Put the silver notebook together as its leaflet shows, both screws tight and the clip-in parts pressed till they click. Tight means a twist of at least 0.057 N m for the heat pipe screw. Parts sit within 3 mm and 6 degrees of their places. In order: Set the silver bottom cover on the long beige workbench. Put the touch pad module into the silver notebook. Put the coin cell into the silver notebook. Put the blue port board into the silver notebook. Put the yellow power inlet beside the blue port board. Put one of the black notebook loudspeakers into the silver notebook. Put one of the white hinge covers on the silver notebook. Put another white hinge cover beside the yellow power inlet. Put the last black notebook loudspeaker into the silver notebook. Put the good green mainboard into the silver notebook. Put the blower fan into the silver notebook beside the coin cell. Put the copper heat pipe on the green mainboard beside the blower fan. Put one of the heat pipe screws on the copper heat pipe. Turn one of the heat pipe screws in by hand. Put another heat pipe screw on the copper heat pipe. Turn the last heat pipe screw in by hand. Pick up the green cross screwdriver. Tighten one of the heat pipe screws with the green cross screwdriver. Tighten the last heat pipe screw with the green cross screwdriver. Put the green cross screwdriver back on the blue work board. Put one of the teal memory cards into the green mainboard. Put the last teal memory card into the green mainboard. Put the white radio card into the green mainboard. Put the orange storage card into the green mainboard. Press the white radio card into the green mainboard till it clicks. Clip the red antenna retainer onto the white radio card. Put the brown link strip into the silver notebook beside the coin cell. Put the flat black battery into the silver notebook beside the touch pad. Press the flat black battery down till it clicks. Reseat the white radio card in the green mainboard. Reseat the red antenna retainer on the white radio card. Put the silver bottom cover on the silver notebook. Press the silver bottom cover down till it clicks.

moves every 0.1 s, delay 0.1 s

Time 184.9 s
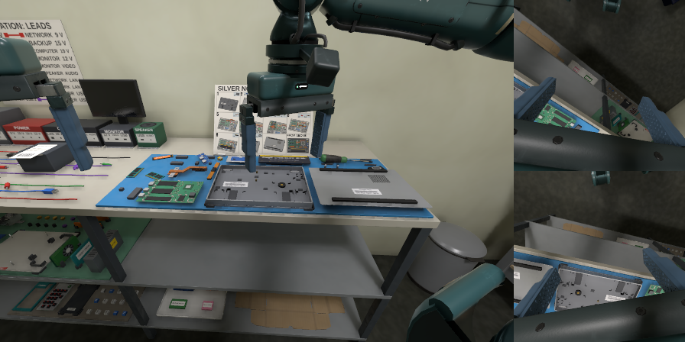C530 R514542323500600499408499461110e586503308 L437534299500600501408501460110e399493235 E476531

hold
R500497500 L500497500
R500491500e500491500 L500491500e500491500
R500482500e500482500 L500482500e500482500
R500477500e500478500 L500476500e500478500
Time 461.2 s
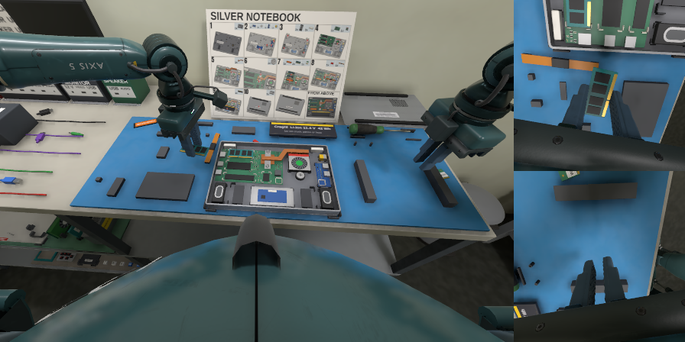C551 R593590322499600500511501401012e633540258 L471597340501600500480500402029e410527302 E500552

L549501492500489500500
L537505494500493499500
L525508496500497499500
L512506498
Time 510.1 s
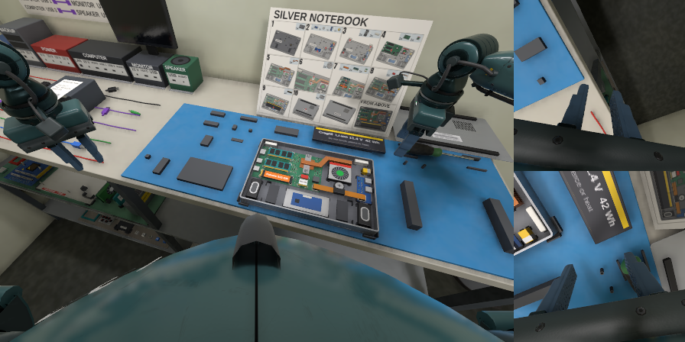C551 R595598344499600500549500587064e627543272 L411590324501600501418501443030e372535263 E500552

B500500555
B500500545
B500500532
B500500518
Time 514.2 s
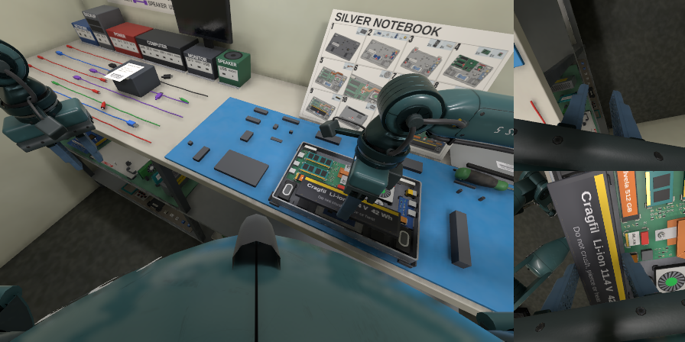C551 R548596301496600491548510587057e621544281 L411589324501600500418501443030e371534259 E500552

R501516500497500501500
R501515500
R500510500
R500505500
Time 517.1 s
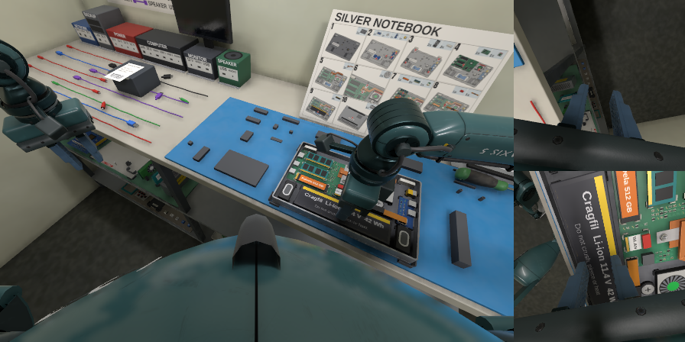C551 R549602301501600500548500588030e620546282 L411589324501600500418501443030e371534259 E500552

R500505500
R500507500
R500506500
R500505499
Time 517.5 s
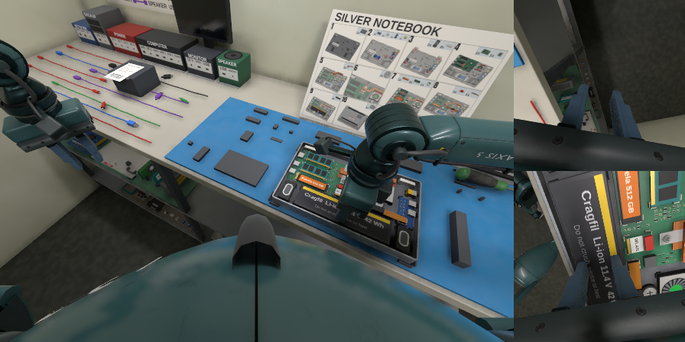C551 R549604301501600500548500588030e620547282 L411589324501600500418501443030e371534259 E500552

R500506499
R500508499
R500509499
R500510499
hold
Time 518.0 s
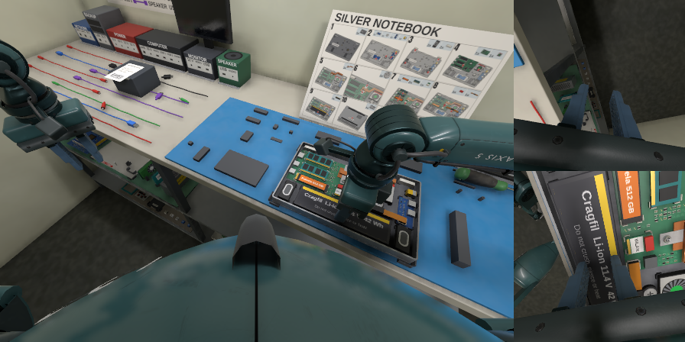C551 R549604301501600500548500588030e621548281 L411590324501600501418501443030e371535260 E500552

hold
R500502499
R500495501e501495501
R502489512e500492502
R505487524501500500470e498490503
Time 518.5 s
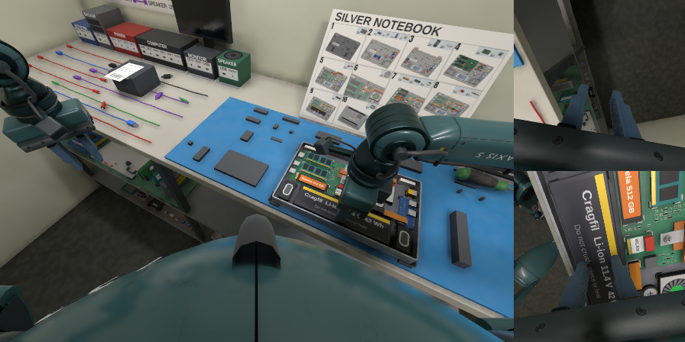C551 R549603302501600499548500588030e620546282 L411590324501600500418501443030e371534259 E500552

R505491528e497494504
R504495524
R503498514500500499500
hold
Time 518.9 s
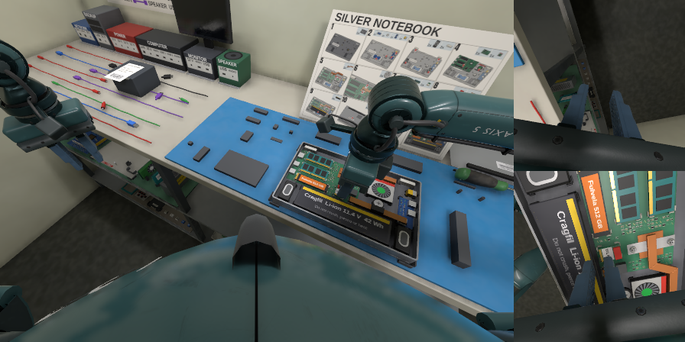C551 R551600312501600500548500587004e619544283 L411590324501600500418501443030e371534259 E500552

R500500501
hold
hold
hold
R500506500500498501500
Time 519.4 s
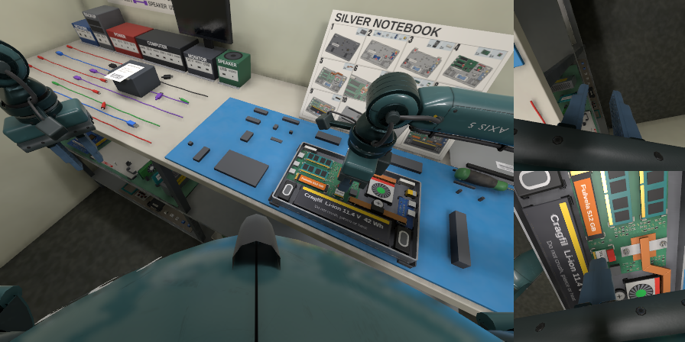C551 R551599313502600500548499588000e619544283 L411590324501600500418501443030e371534259 E500552

R500512500500497501500
R501513500
R500510500
R500506500
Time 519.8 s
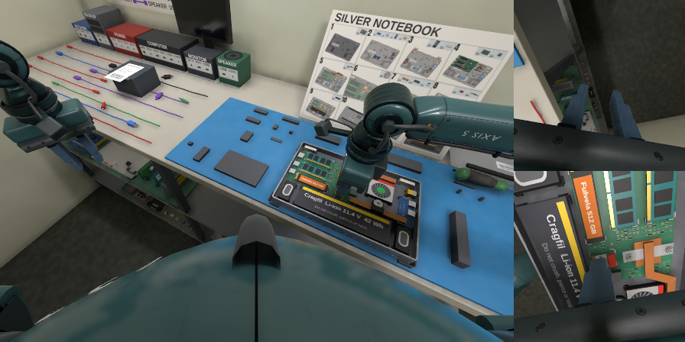C551 R551604313501600500546500589000e619546283 L411590324501600500418501443030e371534259 E500552

R500504500
R499502500
R499501500500502500500
R499501500500503500500
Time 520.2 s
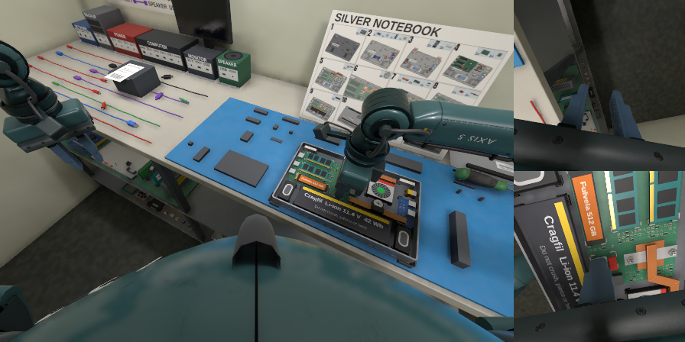C551 R551605313501600500547500588000e619547283 L411590324501600500418501443030e371534259 E500552

R499502500
R499503499500501500500
R499504499
R500506499
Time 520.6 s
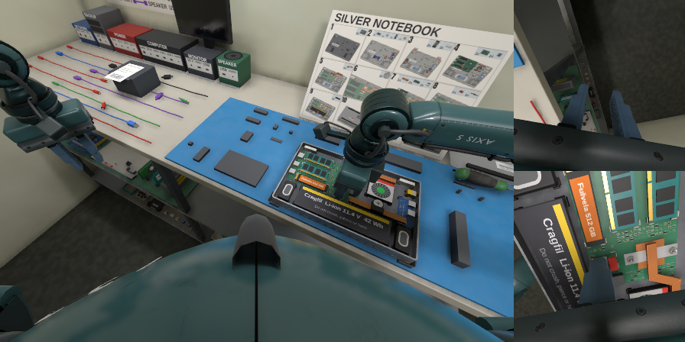C551 R551605313501600500549499587000e619547283 L411590324501600500418501443030e371535259 E500552

R499506499
R499507499
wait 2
R500503499
R500500500500500500500
R500495500
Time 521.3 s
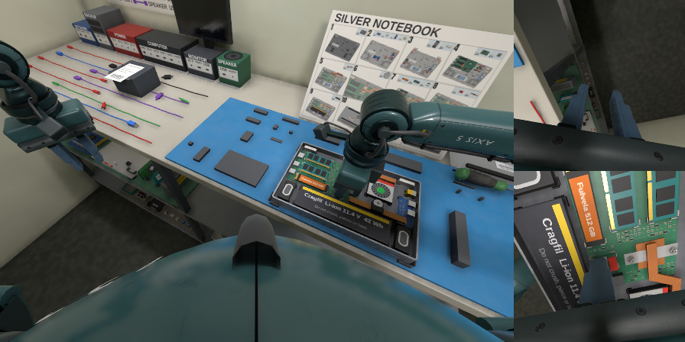C551 R551605313501600500549499587000e619547283 L411590324501600500418501443030e371535259 E500552

R501491501
R505493508500497500500
R508498514499494500500
R506500510
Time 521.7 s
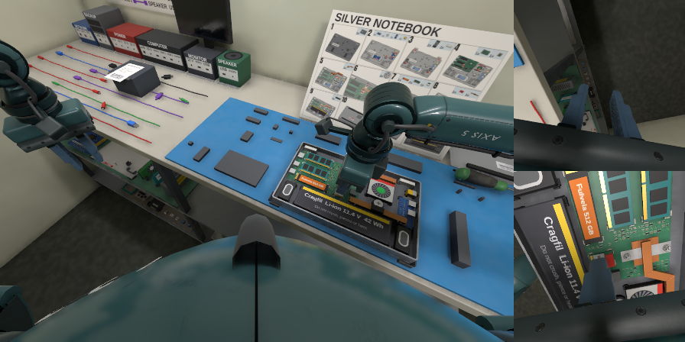C551 R552603314502600501547499588000e619546283 L411590324501600500418501443030e371534259 E500552

hold
R500501500
R500503500
R500504500
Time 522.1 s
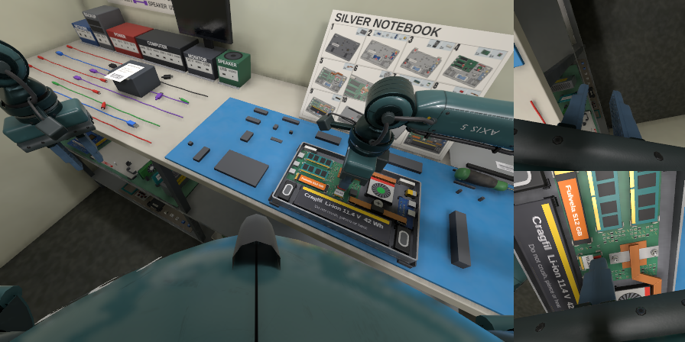C551 R553603317501600500544500590000e619546283 L411590324501600500418501443030e371534259 E500552

R500503500
R499503500500503500500
R499503500500505500500
R499504499
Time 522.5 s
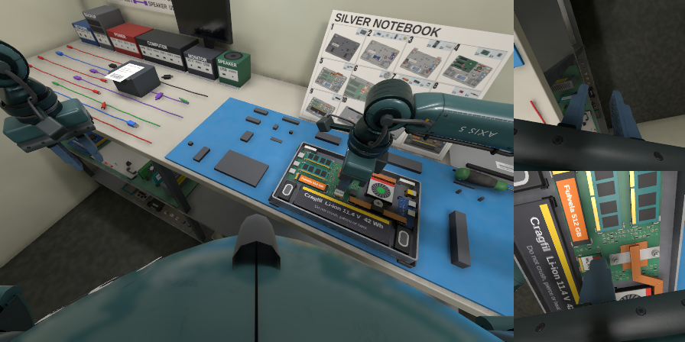C551 R553604317502600500547499588000e619547283 L411590324501600501418501443030e371535259 E500552

R499506499
R499507499499501501500
R499509499
R499510499
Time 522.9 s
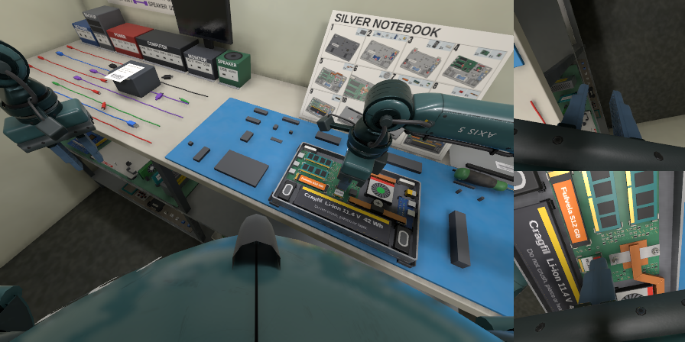C551 R553604317501600500549499587000e619547283 L411590324501600501418501443030e371535260 E500552

R499510499
R499511499
hold
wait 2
R499502499
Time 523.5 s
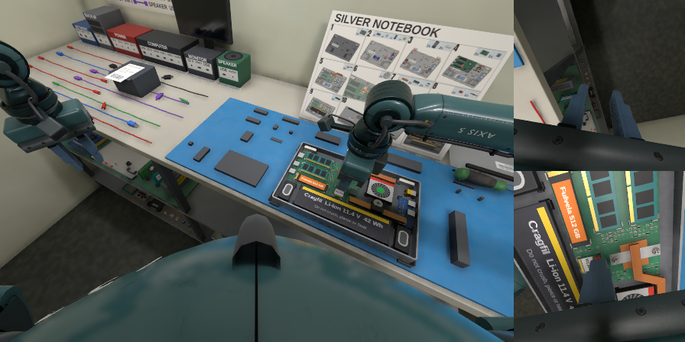C551 R553604317501600500549499587000e619547283 L411590324501600501418501443030e371535260 E500552

R501493499
R509483500
R522477502
R540484503
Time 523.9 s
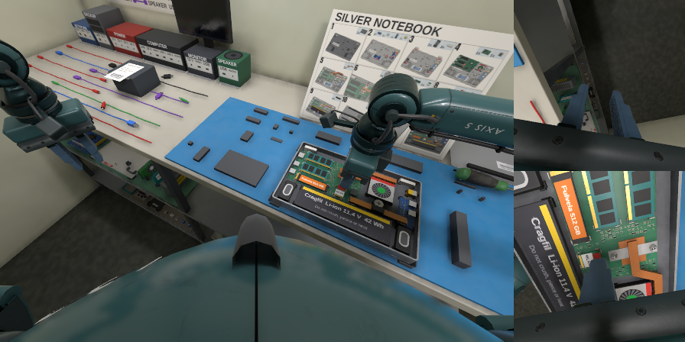C551 R555601317501600499549500587000e621545281 L411590324501600500418501443030e371534259 E500552

R555494504500500500518e525490461
R561499504
R563500504
R563501504
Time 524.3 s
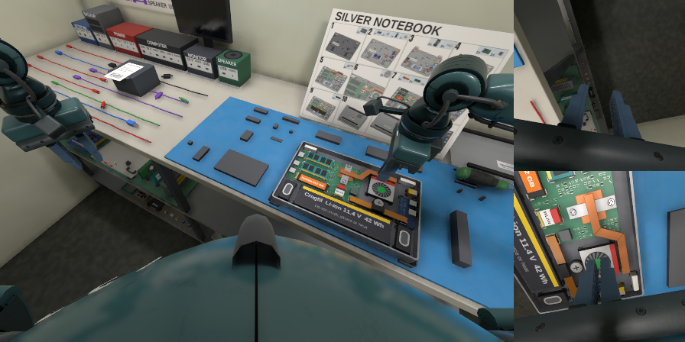C551 R580596318500600500549500587015e632541261 L411589324501600500418501443030e371534259 E500552

R563501504499500500500
R562500504
R563500504
R563501504
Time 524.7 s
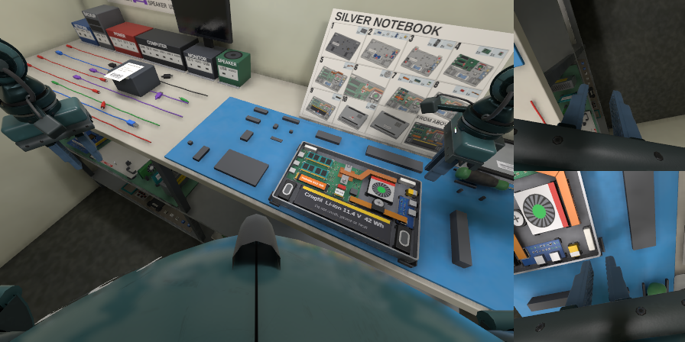C551 R608596320499600499549502587018e635541249 L411589324501600500418501443030e371534259 E500552

R562501504500500500500
R562500505e501496496
R563500504
R564500504
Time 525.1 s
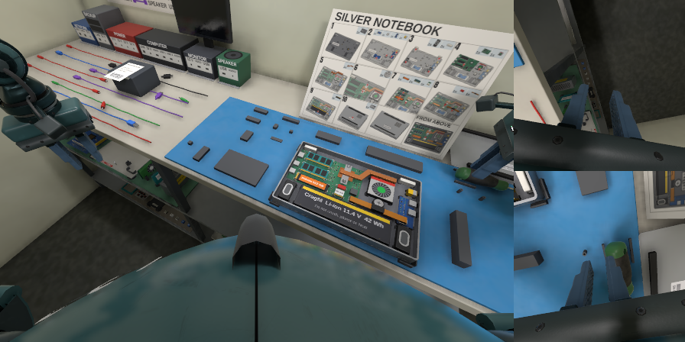C551 R635597321498600499549502587018e636541247 L411590324501600501418501443030e371534259 E500552

R562501505499500499500
R557502505
R549505504
R533512503
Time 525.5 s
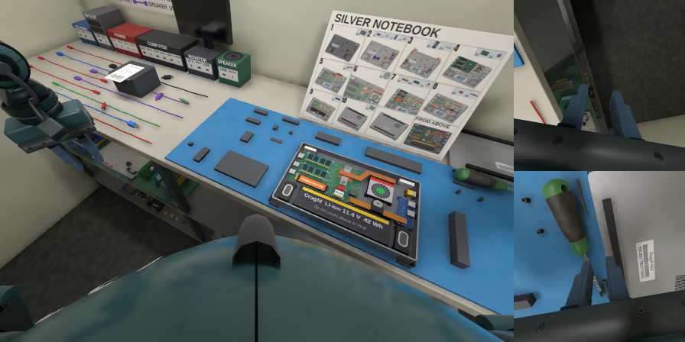C551 R661598322497600498549503587018e634542255 L411590324501600500418501443030e371535259 E500552

R517517502
R505513502
R500505502500500500500
hold
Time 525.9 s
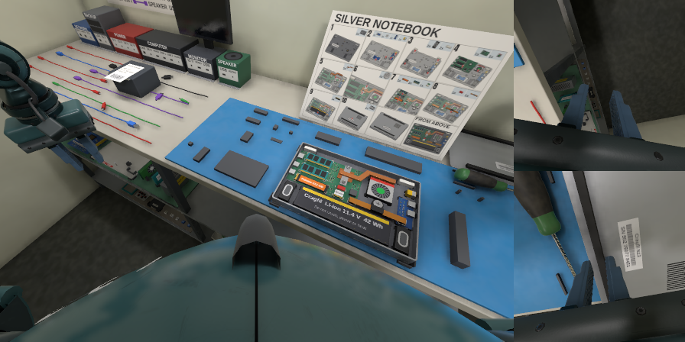C551 R668603323498600498549503587018e633543258 L411590324501600500418501443030e371535259 E500552

hold
R500500500
hold
R500504500
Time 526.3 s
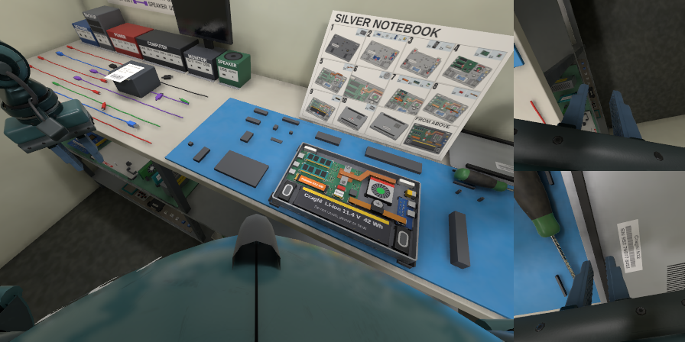C551 R668603323497600498549503587018e633543258 L411590324501600500418501443030e371535259 E500552

R499511500
R499515500
R499514499
R500509499
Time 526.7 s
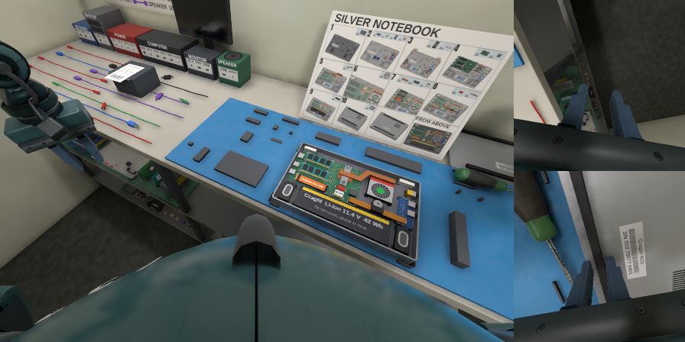C551 R668608323497600498549503587018e633545259 L411590324501600500418501443030e371535259 E500552

R500505499
R500503500
hold
R500500500500500501482
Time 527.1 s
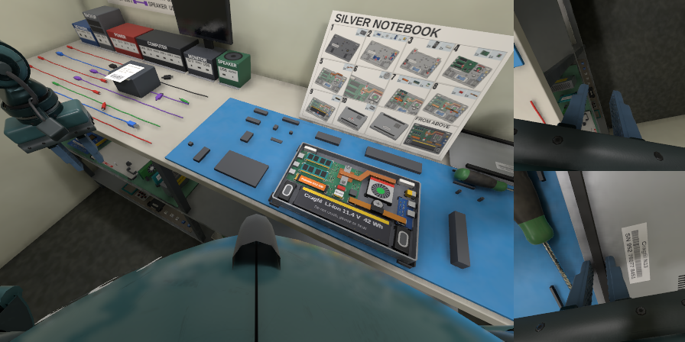C551 R668610323497600498549503587018e633545258 L411590324501600500418501443030e371535259 E500552

R500500500
hold
hold
R500496500
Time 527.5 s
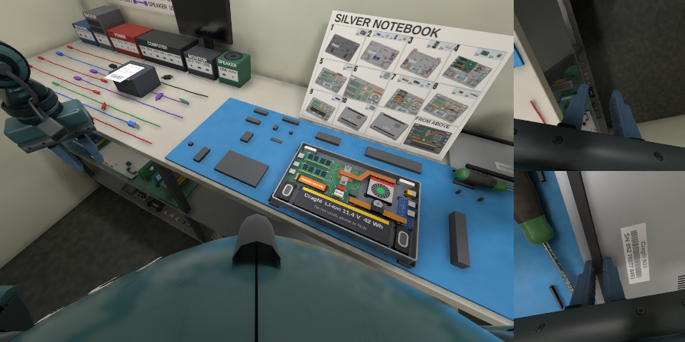C551 R668610323497600498549503587011e633545259 L411590324501600500418501443030e371535259 E500552

R500489500
R500480500
R499471498
R493470487
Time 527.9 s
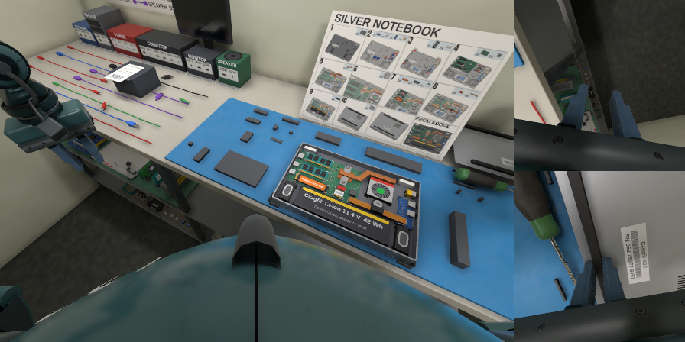C551 R667604322496600498549504587011e633544258 L411590324501600500418501443030e371535259 E500552

R484477471
R477487457
R473495449
R471499447500500500500e501494437
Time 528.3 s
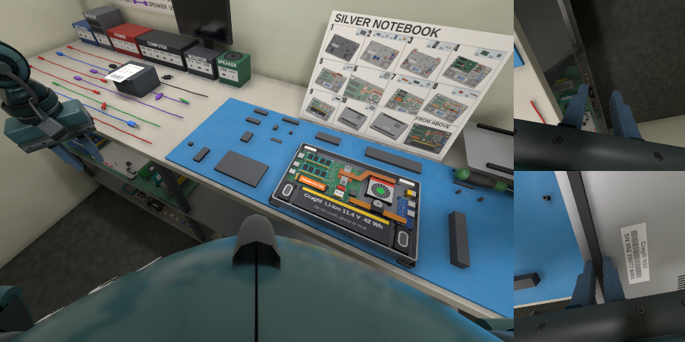C551 R660595308498600498549503587011e636540242 L411590324501600500418501443030e371535259 E500552

R471500447e496496440
R471500447e491497444
R472500447e486495444
R469501449e482496445
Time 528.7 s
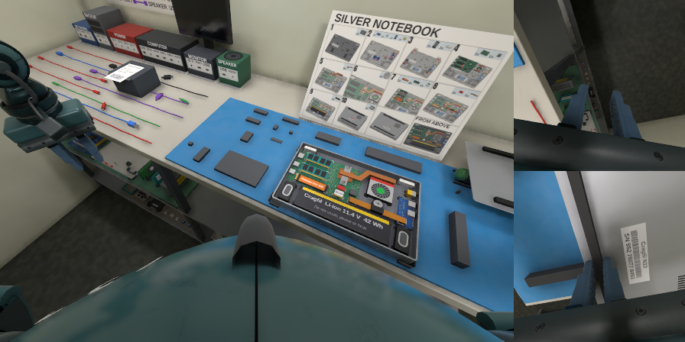C551 R646595282499600498549502587011e633537210 L411590324501600500418501443030e371535259 E500551

R465500453e479497449
R457500467501500500500e482498465
R448500490e492497485
R443500508e504499508
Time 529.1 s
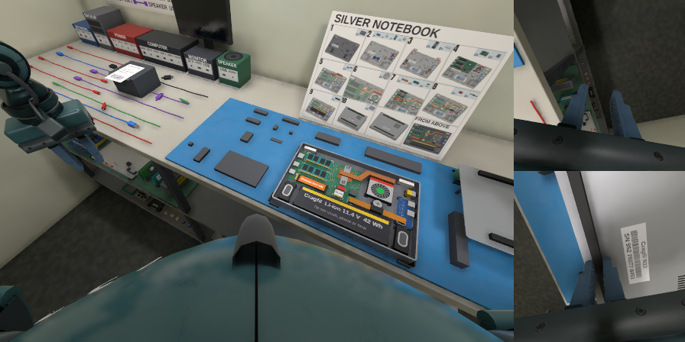C551 R631595269500600499549501587011e627537196 L411590324501600501418501443030e371535260 E500551

R442500516e512504522
R443499519
R442500520
R442500520
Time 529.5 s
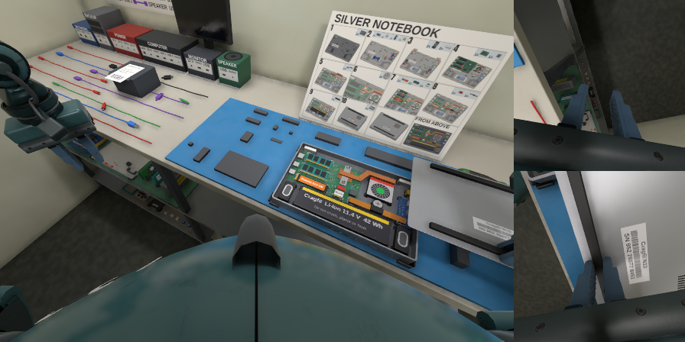C551 R603595277500600498549501587011e633537209 L411590324501600501418501443030e371535259 E500551

R446500519
R465500512
R487499505
hold
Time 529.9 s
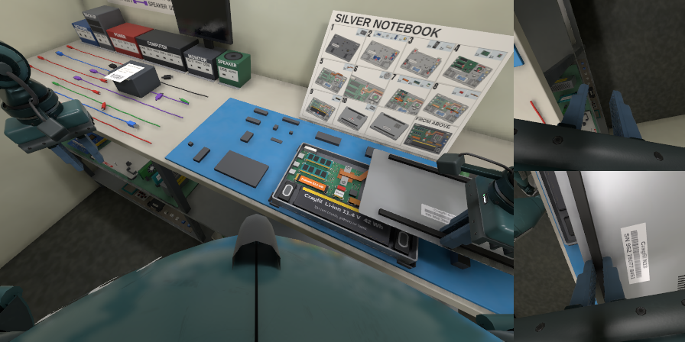C551 R588595282500600498549502587011e637538226 L411590324501600500418501443030e371535259 E500552

hold
hold
R492500510501499499500
R482500521
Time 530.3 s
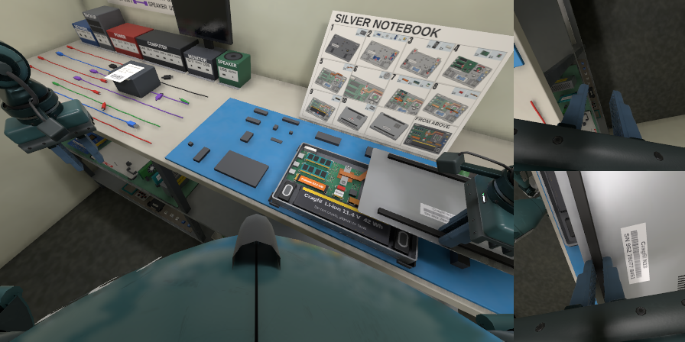C551 R588595283500600498549501587011e636538226 L411590324501600500418501443030e371535259 E500552

R472501527501499499500
R463501527
R453500519
R445500510e479506567
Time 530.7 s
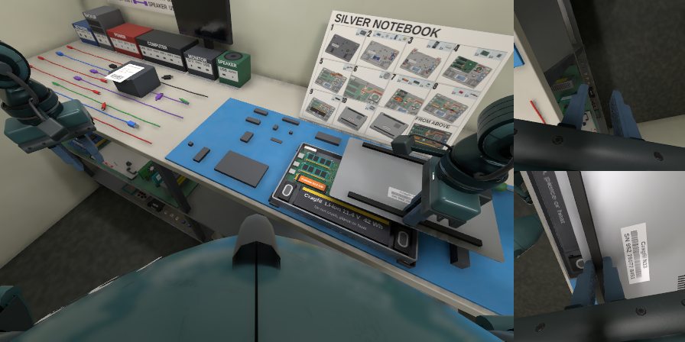C551 R574596294501600499548500588011e636541248 L411590324501600500418501443030e371535259 E500552

R447501505e473503562
R454501503501500500500
R463500501
R473500501
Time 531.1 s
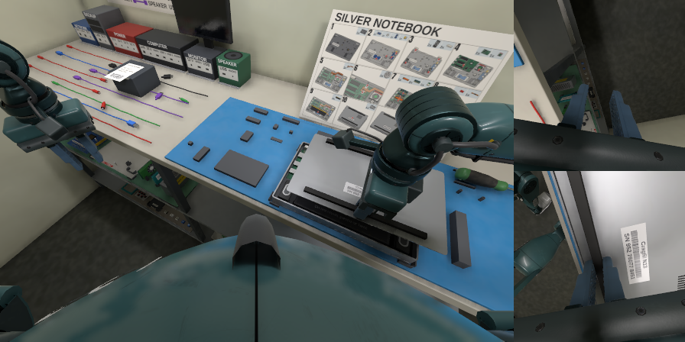C551 R552596296502600500548499588011e625543275 L411590324501600500418501443030e371534259 E500552

R485500501
hold
hold
hold
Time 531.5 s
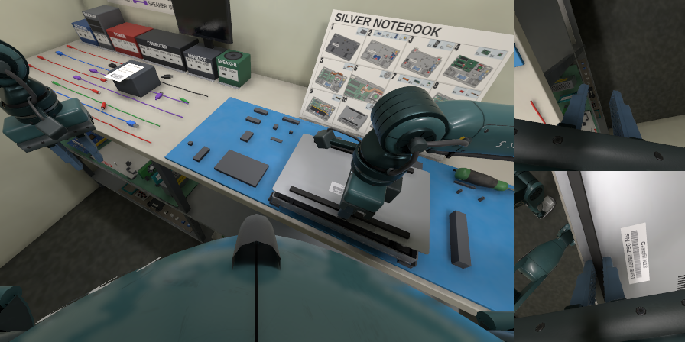C551 R546596297501600500548499588011e619544283 L411590324501600500418501443030e371534259 E500552

R500507500501500500500
R501514500501500501500
R501514499
R500510500
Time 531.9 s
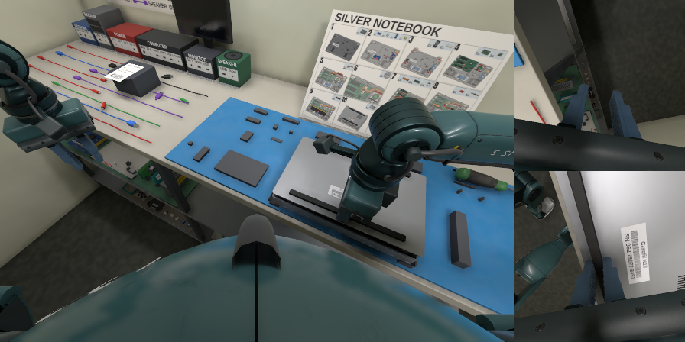C551 R547600297500600500548500588011e620546282 L411590324501600500418501443030e371534259 E500552

R500507500
R500504500
R500502500
R500502500500500500510
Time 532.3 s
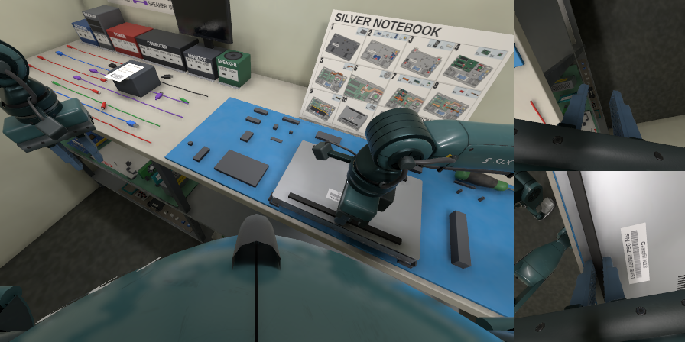C551 R546603297500600501548499588011e620547282 L411590324501600500418501443030e371534259 E500552

R500501500500500500506
hold
hold
R500499500
R500492500
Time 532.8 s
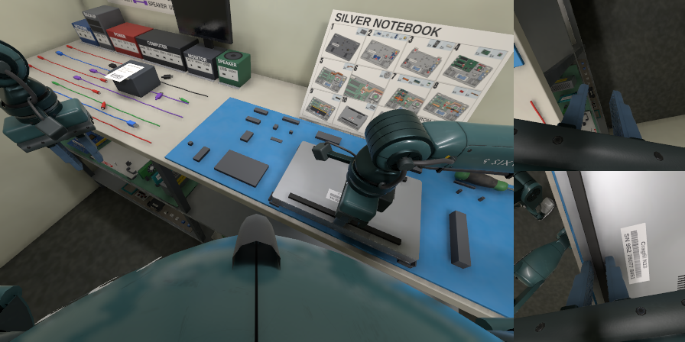C551 R547603297500600501548499587017e620547282 L411590324501600500418501443030e371534259 E500552

R501485502
R507489512
R513496525500500500513
R518501534500500499500
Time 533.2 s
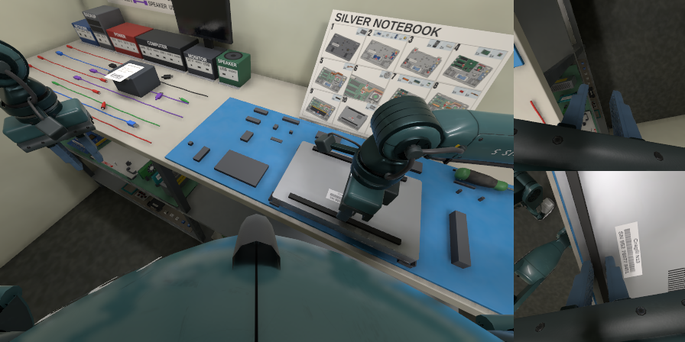C551 R549599300500600501548499587017e621545281 L411590324501600500418501443030e371535259 E500552

R519503536e502495497
R516508529500500499500e502497498
R511511519e499502500
R505510509e499506500
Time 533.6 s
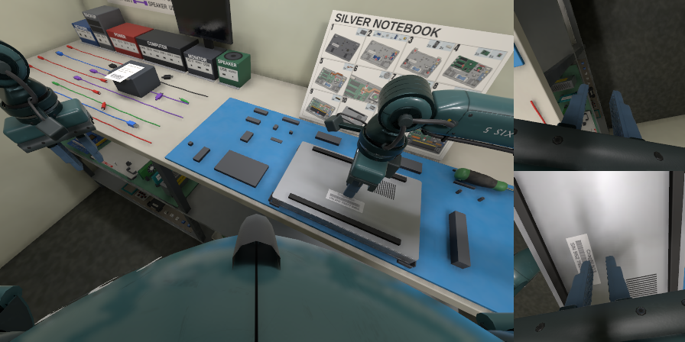C551 R555600313501600500548499587023e622544280 L411590324501600501418501443030e371535259 E500551

R501506503e501503499
R500505500
R500506499
R500508499
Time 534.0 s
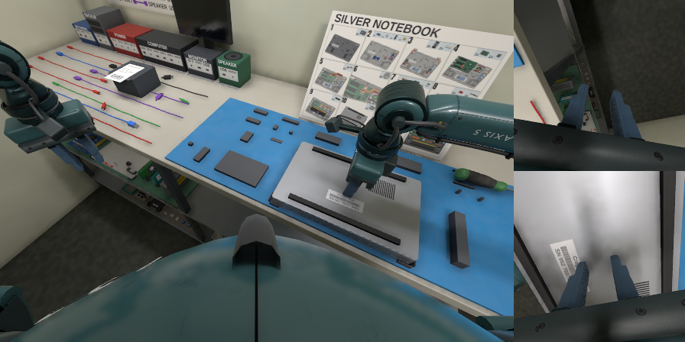C551 R557603315501600500548499587030e622546280 L411590324501600501418501443030e371535259 E500552

R500510499
R500512499
R500513498
hold
hold
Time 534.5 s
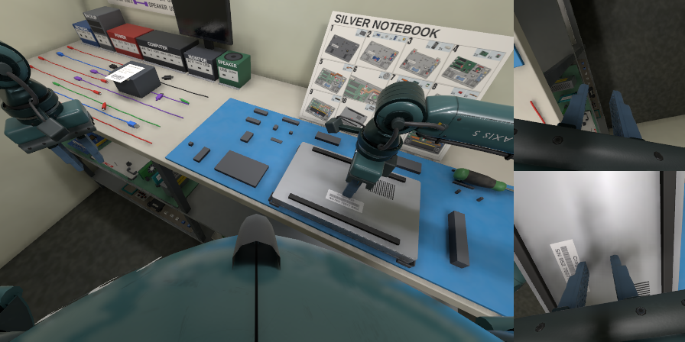C551 R557604316501600500548499587030e622546280 L411590324501600501418501443030e372535260 E500552

R499506499 L500500501500500500536
R500499499
R504487500
R512477502501500500540
R527478506
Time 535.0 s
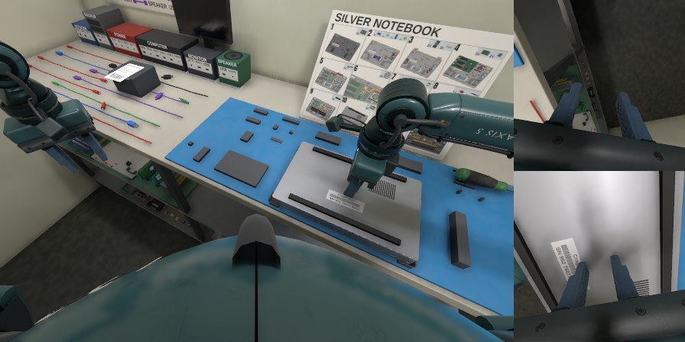C551 R558600315501600500548499588032e623544278 L411590324501600501418501443056e371535259 E500552

R541485509
R548489510499500500500
R550491510
R546493510
